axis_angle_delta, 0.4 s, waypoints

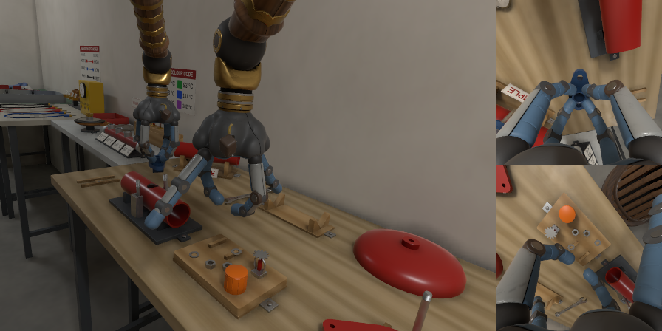R 539 -220 1002, 0 0 -100, 0 100 0, 30, tips 0 -25 163, 146 0 158, 0 25 163, -140 0 163. L 637 226 977, 0 0 -100, -88 -48 0, 22, tips 0 21 178, 21 0 178, 0 -21 178, -21 0 177. Base. Camera 199 -593 1238, 69 67 -29, 71 -69 9

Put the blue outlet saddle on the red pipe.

right position: 0.0 0.0 0.0; gripper: 3.0; thumb: 0.0 0.0 0.0; index: 0.0 0.0 0.0; middle: 0.0 0.0 0.0; ring: -0.6 0.0 -0.6
left position: -2.1 -3.7 4.4; rotation: 0.00 0.01 -1.00 15.8; gripper: 0.7; thumb: 0.0 -1.2 -0.7; index: -1.9 0.0 -1.1; middle: 0.1 1.8 -1.0; ring: 1.8 -0.1 -1.0
base: 0.0 0.0 0.0
